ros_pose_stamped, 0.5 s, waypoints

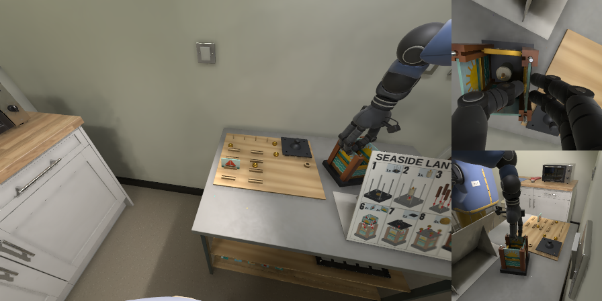R 767 -276 158, -1 5 -100, -46 89 5, 8, tips 0 -16 176, 15 14 178, -15 14 178. Base. Camera 136 20 611, 70 24 -68, 32 -95 -1
pose: {position: {x: 0.7669, y: -0.2757, z: 0.1584}, orientation: {x: 0.237, y: -0.971, z: -0.025, w: 0.000}}
gripper: {position: 0.0075}
thumb: {thumb_x: 0.0000, thumb_y: -0.0158, thumb_z: 0.1764}
index: {index_x: 0.0152, index_y: 0.0144, index_z: 0.1778}
middle: {middle_x: -0.0152, middle_y: 0.0140, middle_z: 0.1783}
base: {forward: 0.0000, left: 0.0000, turn_left: 0.000}

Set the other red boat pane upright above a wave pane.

pose: {position: {x: 0.7664, y: -0.2729, z: 0.1777}, orientation: {x: 0.244, y: -0.969, z: -0.029, w: 0.001}}
gripper: {position: 0.0116}
thumb: {thumb_x: 0.0000, thumb_y: -0.0172, thumb_z: 0.1764}
index: {index_x: 0.0152, index_y: 0.0162, index_z: 0.1778}
middle: {middle_x: -0.0152, middle_y: 0.0159, middle_z: 0.1783}
